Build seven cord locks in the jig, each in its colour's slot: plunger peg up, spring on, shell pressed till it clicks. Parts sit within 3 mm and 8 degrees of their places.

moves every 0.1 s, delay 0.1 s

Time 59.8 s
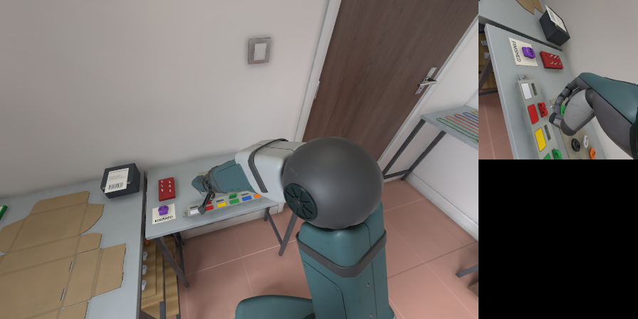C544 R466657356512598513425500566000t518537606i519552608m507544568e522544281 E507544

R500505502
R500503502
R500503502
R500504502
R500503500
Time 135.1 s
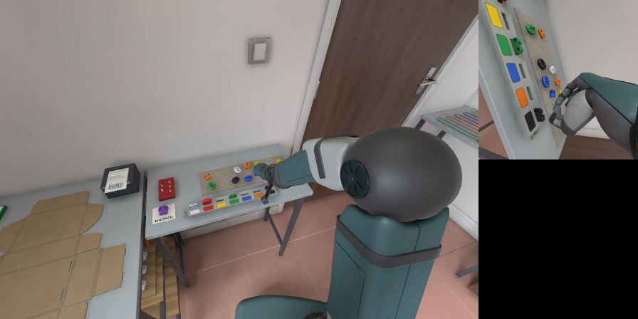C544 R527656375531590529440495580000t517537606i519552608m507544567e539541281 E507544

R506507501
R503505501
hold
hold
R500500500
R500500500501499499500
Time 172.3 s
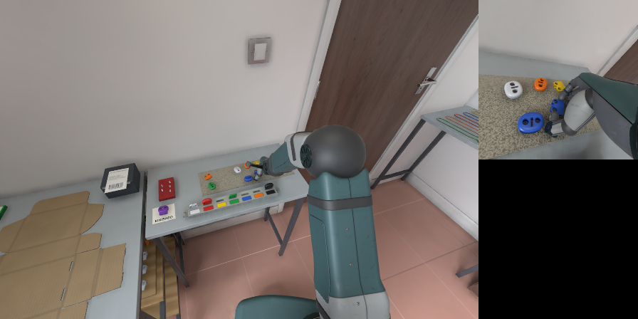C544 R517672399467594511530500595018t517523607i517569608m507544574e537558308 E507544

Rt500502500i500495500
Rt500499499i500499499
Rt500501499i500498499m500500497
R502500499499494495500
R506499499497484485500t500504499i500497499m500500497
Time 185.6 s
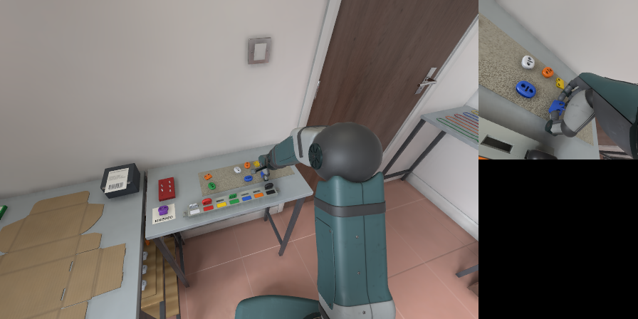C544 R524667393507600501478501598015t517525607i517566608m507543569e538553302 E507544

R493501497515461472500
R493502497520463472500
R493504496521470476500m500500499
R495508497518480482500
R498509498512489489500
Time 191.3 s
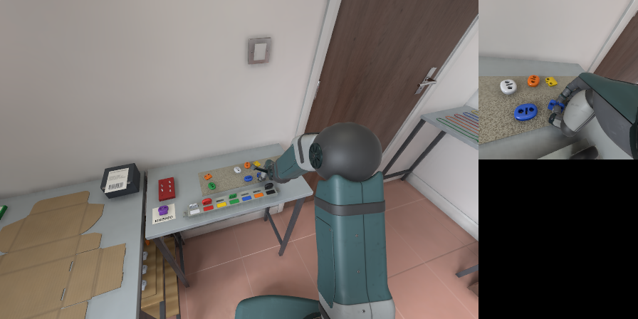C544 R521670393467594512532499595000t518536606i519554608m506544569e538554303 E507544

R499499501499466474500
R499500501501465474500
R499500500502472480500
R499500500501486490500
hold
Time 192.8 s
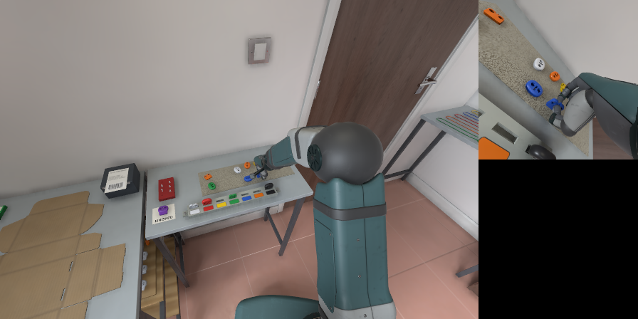C544 R521665391511599504471500596000t517536606i519553608m506545563e537551300 E507544

R470492457501499506500
R469498456500499506500
R474503464500499505500
R482505476500499503500
R490507488
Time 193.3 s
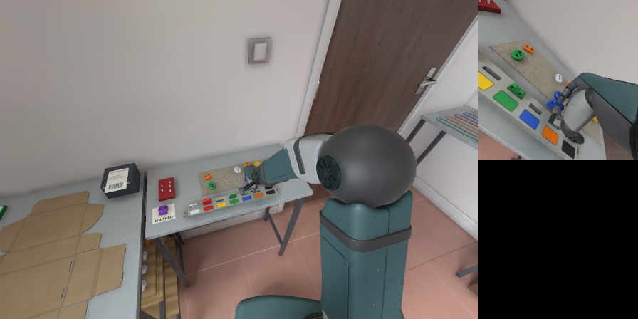C544 R507662371501600506470495595000t517536606i519553608m506545563e534544286 E507544

R495509496
R498508499499500500500
hold
R500501500500500500500
hold
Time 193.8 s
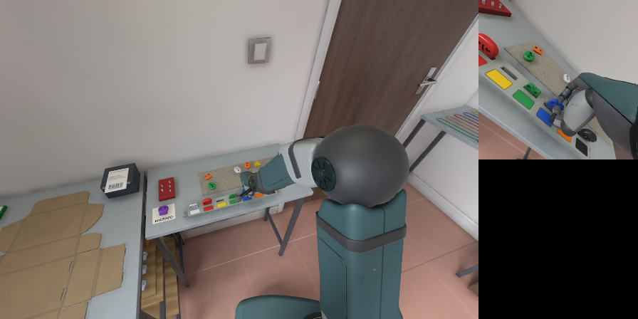C544 R504665368500600505469495595000t517536606i519553608m506545563e533544287 E507544

hold
R500501500503503503500
R501503500505505506500
R501505500504504505500
R500505500
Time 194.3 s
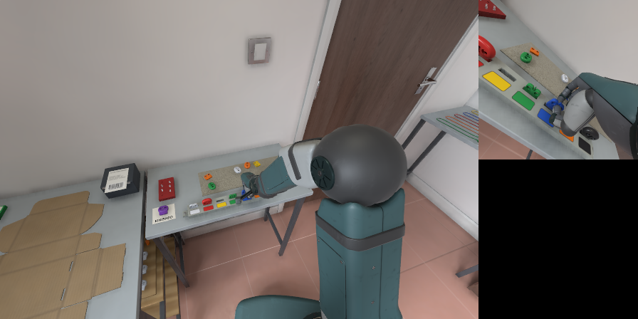C544 R504666368495599509474490596000t517536606i519553608m506545563e533545288 E507544

R500505500
R499505500
R499504500
hold
hold
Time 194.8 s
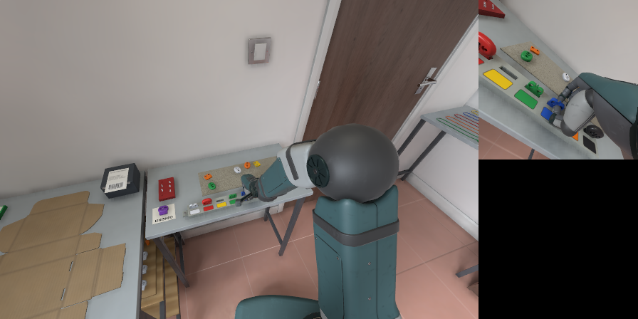C544 R504668368494599510474489596000t517536606i519553608m506545563e532546289 E507544

hold
Rt500502499i500498499
R500500501500501501500t501500500i500499500
Rt500498500i500502500
R500499500500500500500t500496501i499505500
R500491500t500495501
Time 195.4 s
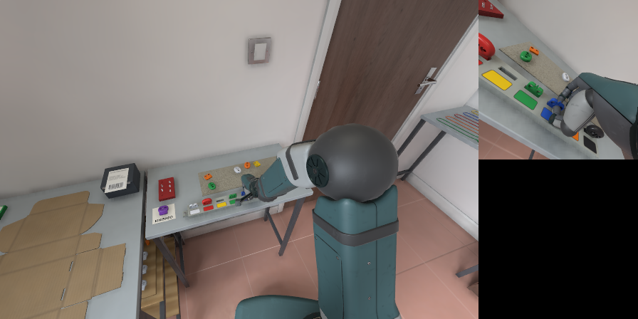C544 R504668368494599510475489596000t518535606i519554608m506545563e532546290 E507544

R498482500500498499500t500497500i499506500m500500501
R486481502501493497500t500500499m500499505
R471486505501488494500m500498507
R455491509501482492500t500501500m500499508
R443494510502477490500m500500506
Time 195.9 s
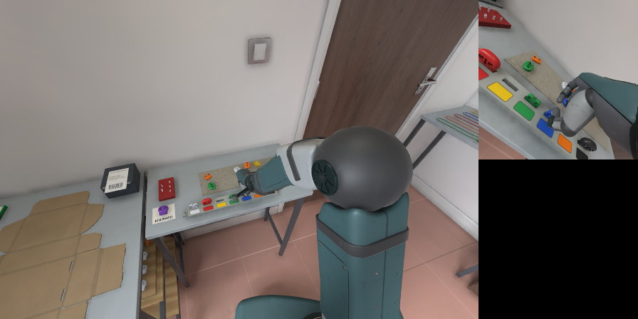C544 R498661369498599511465489593005t517532606i518561608m506544567e531544286 E507544

R436497511504475489500
R434498511505476490500m500500502
R433499510505477490500
R433501509506477491500m500500501
R433502509507478492500
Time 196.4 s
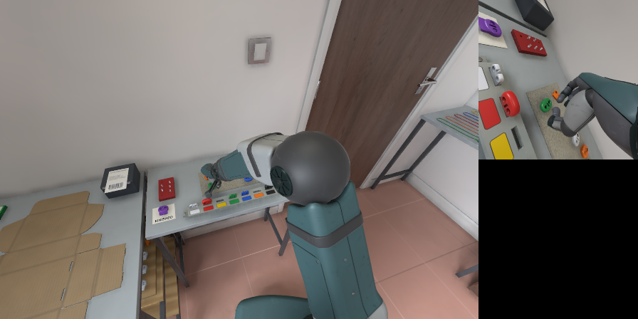C544 R464659376512597520425495566005t517532606i518561608m506543573e516552293 E507544

R434503510507479493500
R434505510508480493500
R436508509508482494500
R446513507507486496500
R459515505505490498500
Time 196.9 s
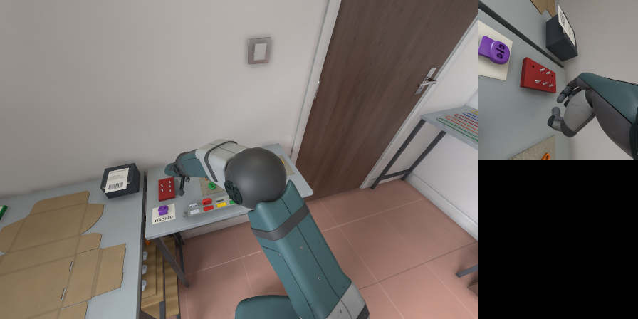C544 R434661382515592536408500538005t517532606i518561608m507543574e502564298 E507544

R477510502503494499500
hold
R499500499
hold
hold
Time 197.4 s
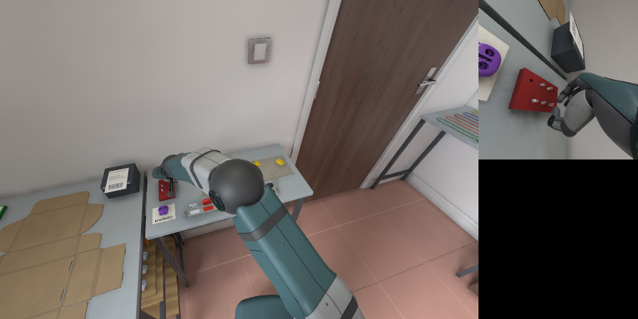C544 R422665383513590542404501529005t517532606i518561608m507543574e496572301 E507544

hold
R498502501
R496505501
R497507501
R499506500
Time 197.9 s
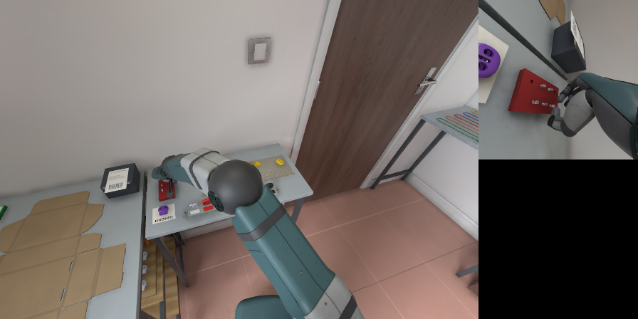C544 R422666383513590542404501529005t517532606i518561608m507543574e496573301 E507544

R500503500
hold
R500500500
hold
Rt500505500i500495500
hold
Ri501495500
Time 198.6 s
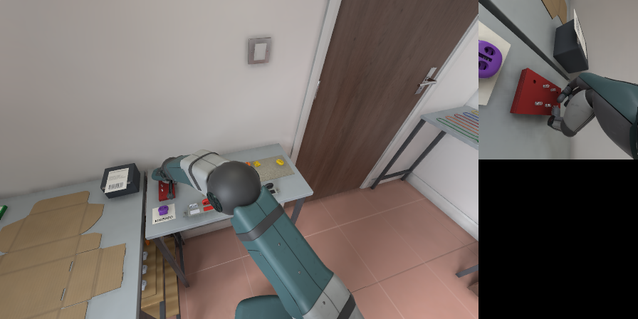C544 R421668384513590542404500529002t517534606i518559608m507543574e495574302 E507544

Ri501495500
Ri501495500
Rt500501500i500495500
Rt500498499i500499499
Rt500501498i500498498m500500498
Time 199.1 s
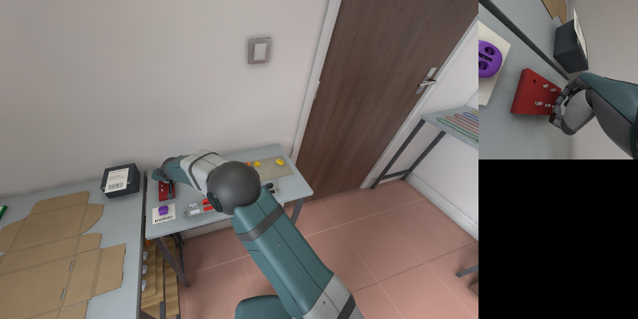C544 R421668384513590542404500529000t517537607i519553609m507543574e495574302 E507544

R500499500m500500497
R500496500t501503499i501497499m500500497
R502490499m500500497
R509483498501500500500m500500497
R520478496501501500500m500500497
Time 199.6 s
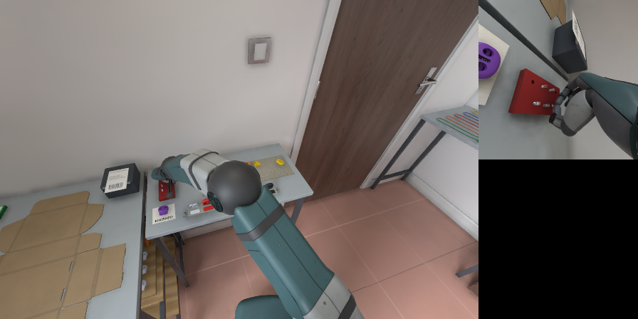C544 R422665383513590542404500529000t518537606i520552608m507543570e497571300 E507544

R536479493501503500500t500502499m500500497
R549483490501504500500m500501498
R557487489502505500500
R560490489502506500500
R561493489502506500500
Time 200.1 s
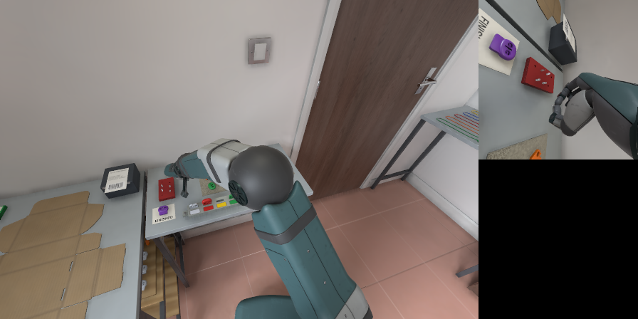C544 R441657379514589544406499534000t518537606i520552608m507544567e507558294 E507544

R561495489502507499500
R562497489501507499500
R563498489501508499500
R563500489502509499500
R562502490502509499500
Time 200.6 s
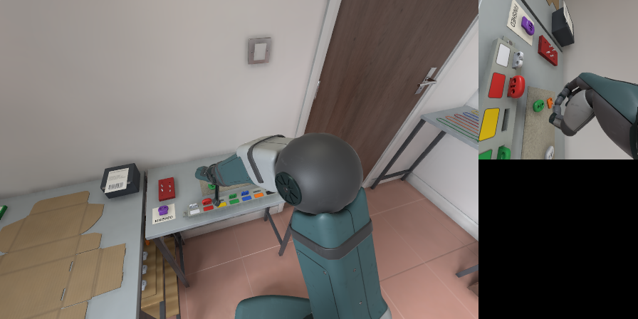C544 R476654372521587545411497546000t518537606i520552608m507544567e525544284 E507544

R560504490502509499500
R554506491501509499500
R540507494501507499500
R525508497501504499500
R513508500
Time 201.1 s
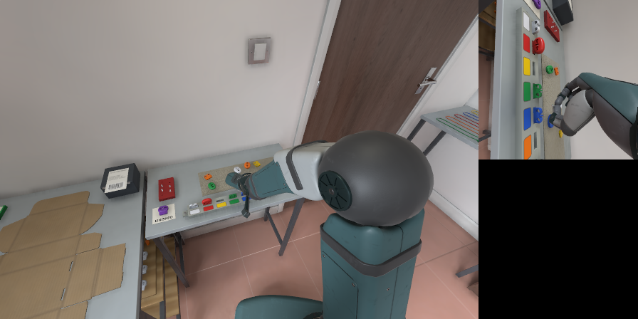C544 R500656367527586544418496557000t518537606i520552608m507544567e532541280 E507544

R506508501500501500500
R502505501
hold
hold
R500501500509492494500
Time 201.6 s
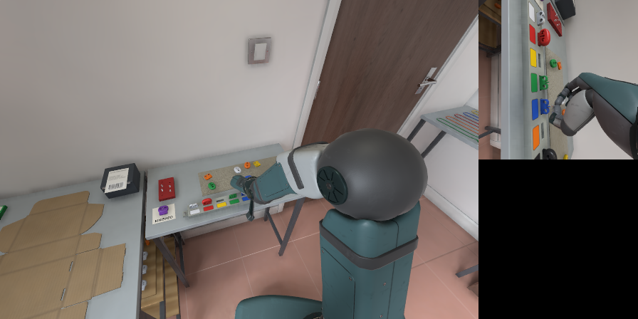C544 R503659367528585544419496559000t518537606i520552608m507544567e532542282 E507544

R500502500518485488500
R500502499522483485500
R500502499521485485500
R500502499514491491500
hold
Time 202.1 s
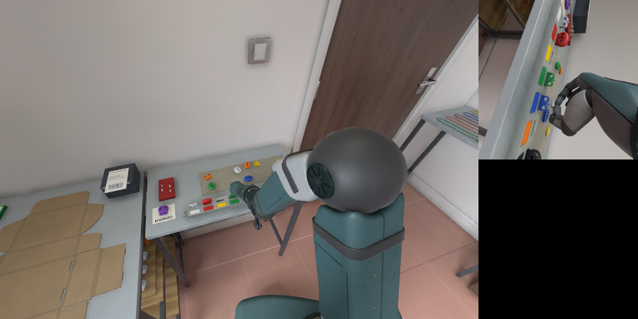C544 R503659368529563572408499539000t518537606i520552608m507544567e530544285 E507544

hold
R500499500500500500500
hold
R499501500
R499502501
R499503501
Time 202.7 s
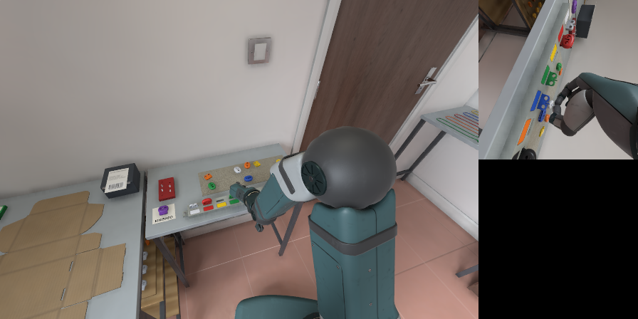C544 R503659368529559576407500536000t518537606i520552608m507544567e529545287 E507544

R500503501
R500504500
R500503500
R500502500
hold
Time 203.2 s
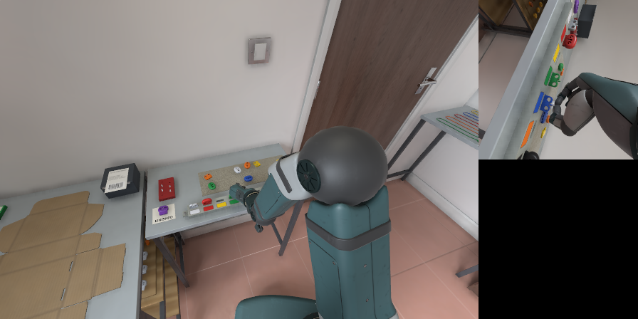C544 R503661369529559576407500536000t518537606i520552608m507544567e528546289 E507544

hold
hold
R500501499
hold
R500501500
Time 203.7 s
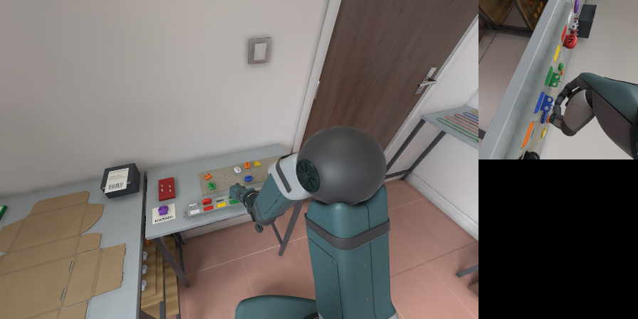C544 R503661369529559576407500536000t518537606i520552608m507544567e528546289 E507544

hold
hold
hold
Rt500501500
Ri500499500
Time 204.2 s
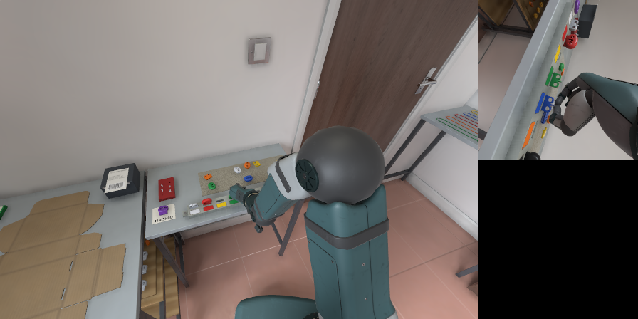C544 R503661369529559576407500536000t518537606i520552608m507544567e528546289 E507544

Rt500498500i500502500
R500499500t500496500i500504500
R500494500t500493500i499510500m500500501
R501489502498501501500t499486500i498519500m500499504
R503489512487508506500m500499505
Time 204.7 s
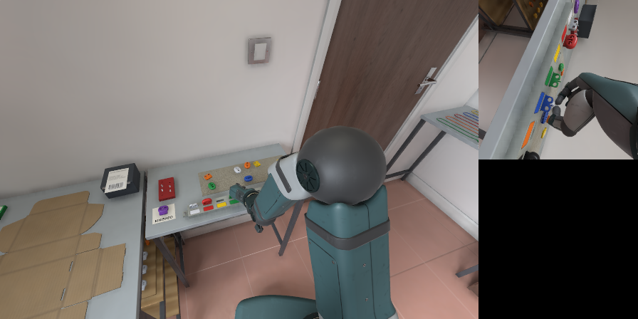C544 R503661369529559575407500536002t518533606i520556608m507544567e529546288 E507544

R505493524475518513500t499492501i498510500m500500505
R507497530470526518500t500497500i499503499m500500504
R508501530471531521500
R507505528475535523500
R507510526480537524500
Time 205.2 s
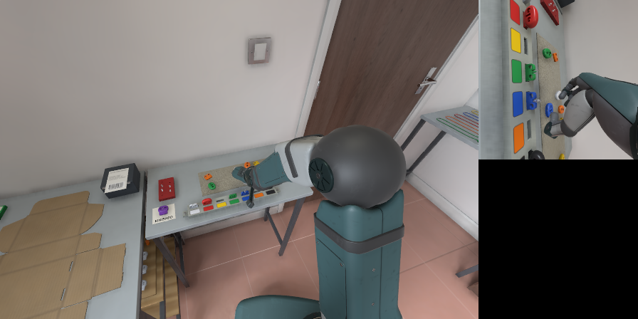C544 R505659379530589535425499566021t517522606i517572607m507543574e532545288 E507544

R506517521486534522500
R505522516491528518500
R503516509496517511500
R502506503499506504500
hold
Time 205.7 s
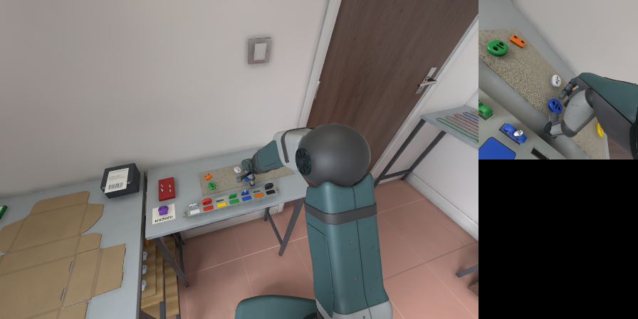C544 R507667387505600501469500595021t517522606i517572607m507543574e532552299 E507544

hold
R503504506500501500500
R505507511500502500500
R504511509
R501511503
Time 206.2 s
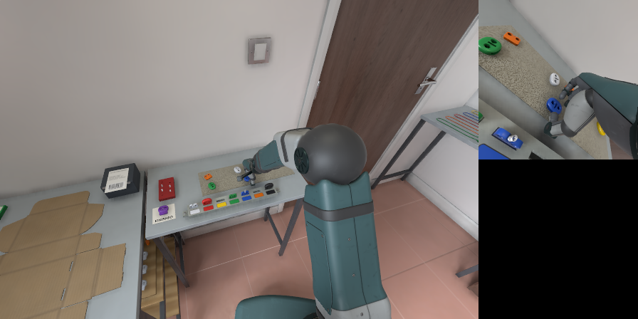C544 R508669390504600501472500596021t517522606i517572607m507543574e532554302 E507544

R500508500
hold
hold
hold
Rt500505500i500495500
hold
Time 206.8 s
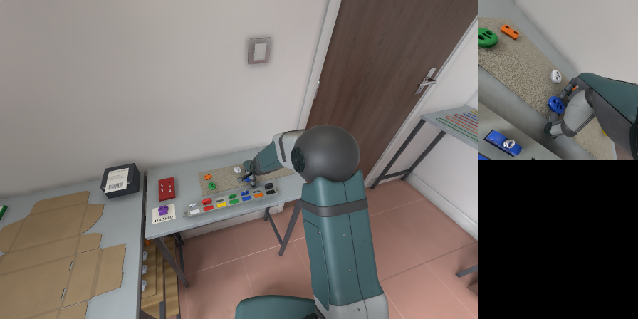C544 R508672390504600501472500596021t517522606i517572607m507543574e532556304 E507544

hold
Ri500496500
Rt500498500i500500501
Rt500499500i500498500m500500499
R500500500499508505500i500498499m500500497
R501500500498520515500t500502500i501497499
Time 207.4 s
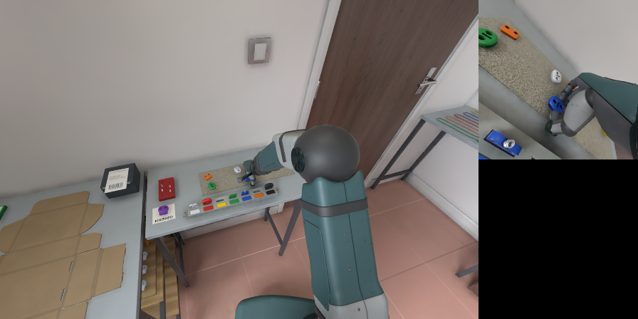C544 R508672390504600501473500596015t517525606i517567608m507543573e532556304 E507544

R501500499498529521500t500503499m500500497
R501500499500531524500i500497499m500500497
R501500499503530526500m500500497
R502501499506529527500t500502500m500500497
R502501499509526528500
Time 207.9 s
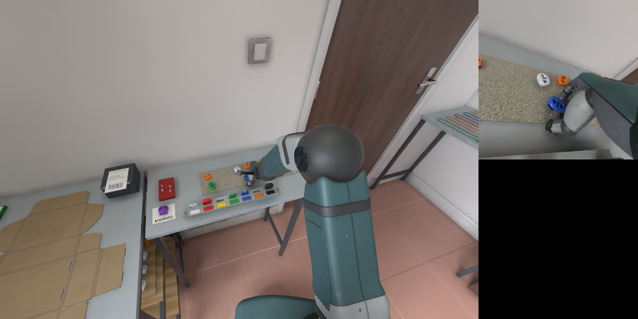C544 R507672390469595507519499598013t517527606i517566607m507544569e533555304 E507544

R501501499512523529500m500501498
R501501499511517523500
R500502499506508512500
R500501500
R500500500500500500500
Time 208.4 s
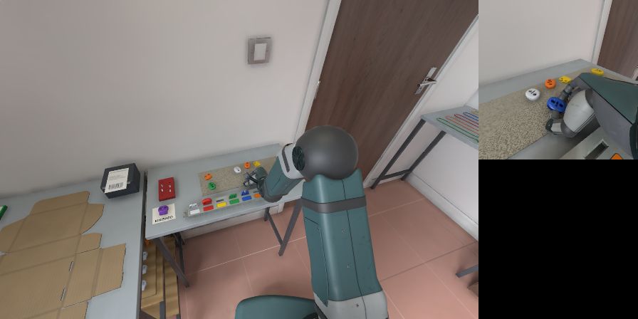C544 R507671391441572536552500585013t517527607i517566607m507544566e533558307 E507544

hold
hold
Rt500501500i500498500
R500501500500501501500t500500499i500499500
Rt500498500i500502500
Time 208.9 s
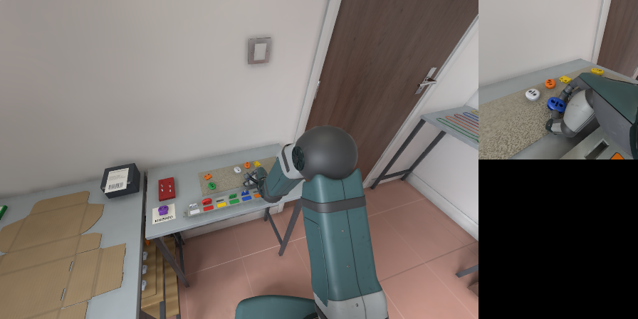C544 R507671391441572536552500585013t517527607i517566607m507545566e533558307 E507544

R500499500500500500500t499495501i499504499
R500492500t499490501i499511499m500500502
R500485500499498497500t498491501i499510500m500499505
R499486501493489484500t499495499m500500505
R498492502487478471500i500502500m500499505
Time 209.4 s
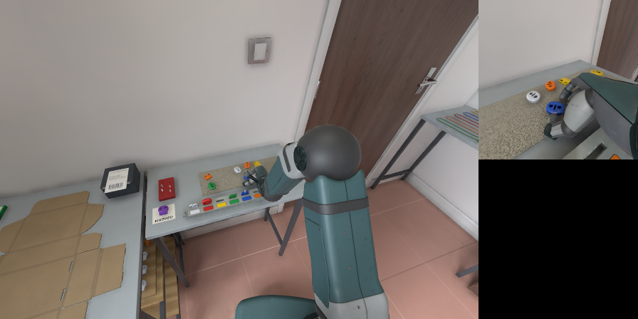C544 R507669391441573536552500586026t516518607i516575607m507544568e533556304 E507544

R498496502487470465500m500500504
R499497501491465466500
R499498501496462467500
R499499501501461469500
R498499501506460471500
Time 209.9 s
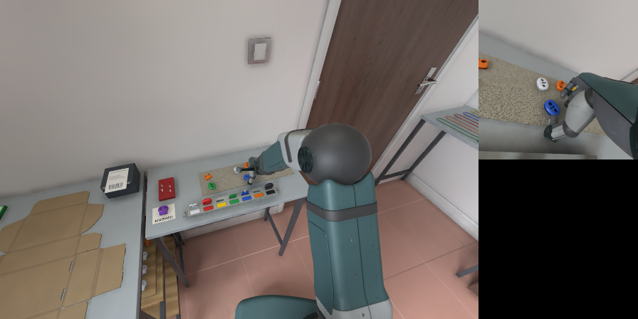C544 R508667391484599501499499600028t516517607i516577607m507544574e533553301 E507544

R498499500510459471500
R498500500515460472500
R498500500519462472500
R498501499525466474500
R499502499527471476500
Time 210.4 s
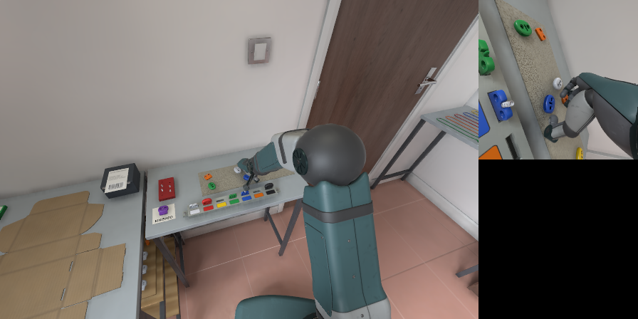C544 R508666392531588534427499569028t516517607i516577607m507544574e530553300 E507544

R500501499519483485500
R500500500507494494500
hold
hold
R499499499489509509500t500499500i499501500
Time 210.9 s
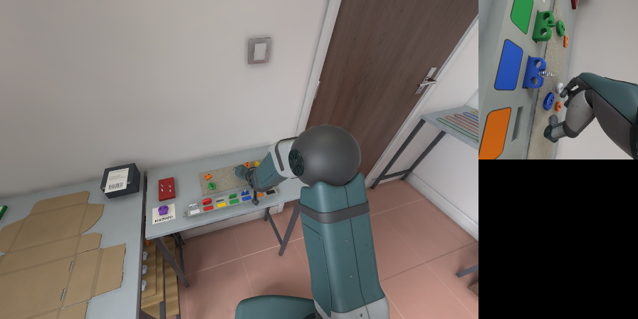C544 R508666393536572560414500552028t516517607i516577607m507544574e529553301 E507544

R498498497479519517500
R497497496476524521500i500501500
R497499496479527521500
R498501497482530522500
R499502497486529520500
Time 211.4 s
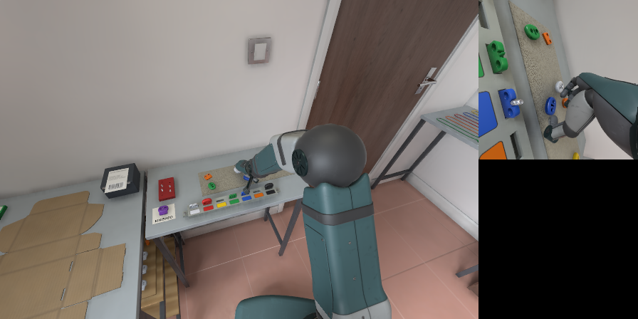C544 R507666390526594523436499577029t516516607i516578607m507544574e531552299 E507544

R499502498492519513500
hold
hold
hold
R502507506500500500500
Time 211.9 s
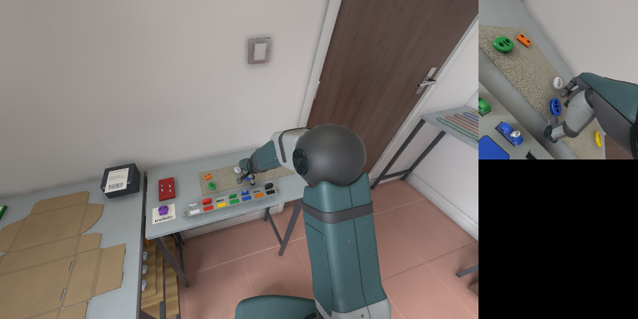C544 R506667388511599505460500592029t516516607i516578607m507544574e531553300 E507544

R504514511501499499500
R503513509504489492500
R500506503509478485500
R499501500515472480500
R499500500519470478500
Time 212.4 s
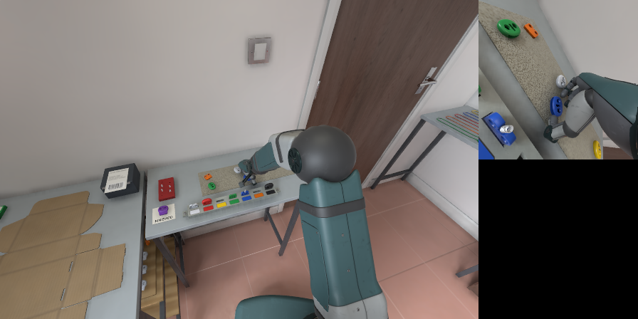C544 R507672392523596517442499581029t516516607i516578607m507544574e530556304 E507544

R500500499523471478500
R500500498525475479500
R500500499517485487500
hold
R500500500501499499500
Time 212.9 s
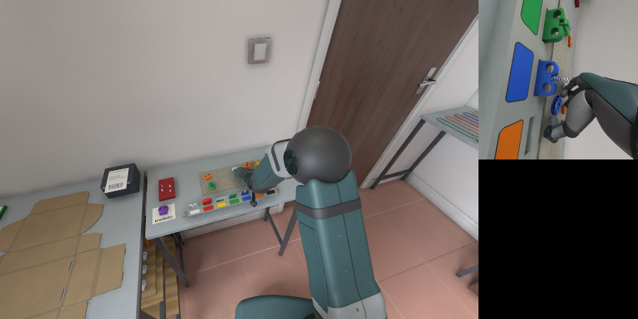C544 R507671393536573559415500552029t516516607i516578607m507544574e528556304 E507544

hold
hold
Rt501505500i500495501
hold
hold
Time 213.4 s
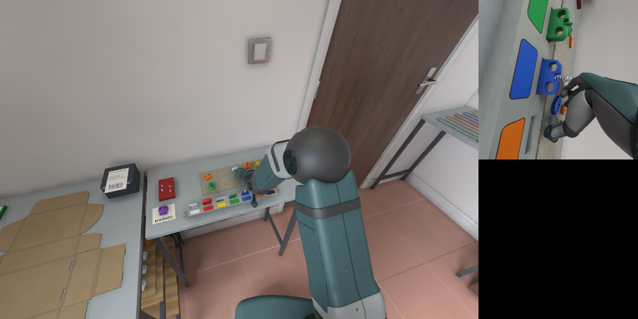C544 R507671393536572560414500551026t516518607i516576608m507544574e528556304 E507544

Rt501503500i501495500
Ri501495500
Rt499498499i500499499
Rt499500499i500498498m500500498
Rm500500497
R501500500498502502500t500503500m500500497
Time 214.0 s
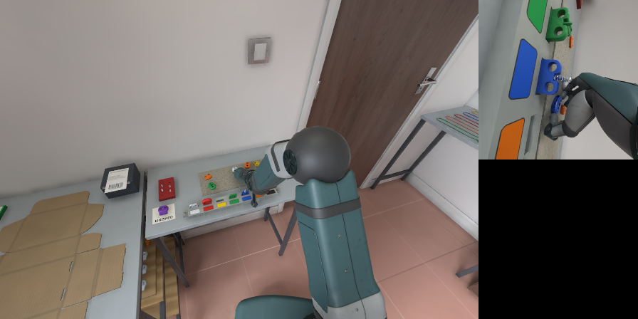C544 R507671393536572560414500551022t516520606i517571607m507544573e528556304 E507544

R502500499490509508500i500498500m500500497
R503500499481517514500i500497500m500500497
R503500498478522518500t501503499m500500497
R503500498480526519500m500500497
R503500499483528520500
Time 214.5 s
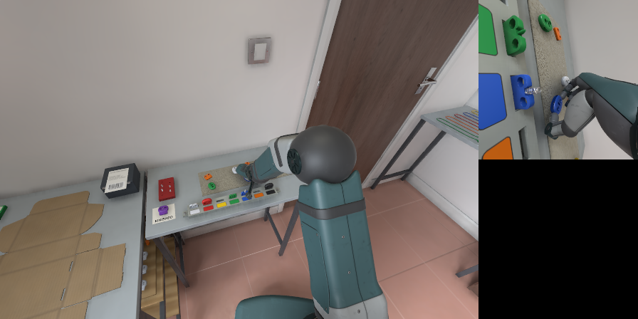C544 R508672392530591530430500572020t516522606i517570607m507544568e530555303 E507544

R503500499487529521500i500498500
R503500498490530521500
R503500498492531521500m500500501
R503500499494531522500
R503501499497531522500
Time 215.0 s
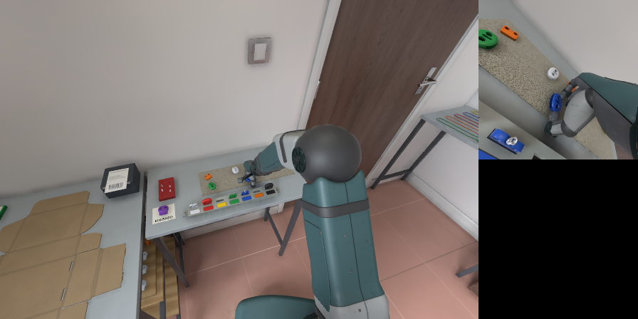C544 R508672390495600500484500599018t517523606i517570608m507544568e532555303 E507544

R502501498500530523500t500501500i501497499
R502500498502529524500t500501500i500498499
R502500498505527524500t500504501i500496501m500500506
R502500499504516515500i500496501
R501501500502506506500t501504501i501496501
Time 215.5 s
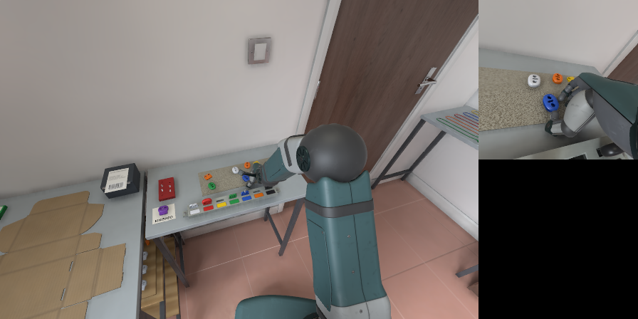C544 R508672389461591513530499596014t517526606i517566608m507544571e533555303 E507544

R500500501500501501500t501503500i501495500
Rt501503500i501495500
Rt500503500i500495500
Rt500501500i499500500
Rt498488500i497518499
